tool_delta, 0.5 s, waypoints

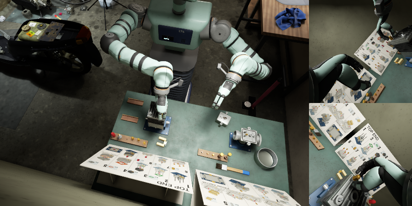R 27 764 342, -1 100 1, -12 1 -99, 20, tips 12 23 104, 21 55 105, 6 55 105. L 264 727 373, -23 90 -37, 46 43 78, 37, tips 12 -14 105, 17 -64 105, 4 -64 106. Base. Camera 969, -1 89 46, 100 1 0

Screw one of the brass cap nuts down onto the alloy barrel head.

R500501499499500373491t500505500i499495500m499496500 L500500500500500500499t500500500i500500500m500500500 B500500500
